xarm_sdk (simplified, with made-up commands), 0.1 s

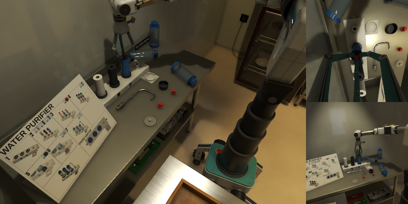R 724 -48 178, 0 0 -100, -64 76 0, 17, tips 0 -15 198, 12 7 199, -13 7 199. Base. Camera 208 786 884, 26 -62 -74, -92 -39 0
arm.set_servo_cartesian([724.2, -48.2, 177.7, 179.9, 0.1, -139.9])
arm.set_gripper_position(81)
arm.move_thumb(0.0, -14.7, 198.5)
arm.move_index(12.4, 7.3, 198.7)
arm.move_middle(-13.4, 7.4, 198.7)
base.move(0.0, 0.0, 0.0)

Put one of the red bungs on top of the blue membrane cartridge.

arm.set_servo_cartesian([723.9, -48.9, 175.2, 180.0, 0.0, -139.9])
arm.set_gripper_position(8)
arm.move_thumb(0.0, -9.7, 196.5)
arm.move_index(4.4, 2.3, 195.7)
arm.move_middle(-4.4, 2.4, 195.7)
base.move(-0.1, 0.0, 0.0)
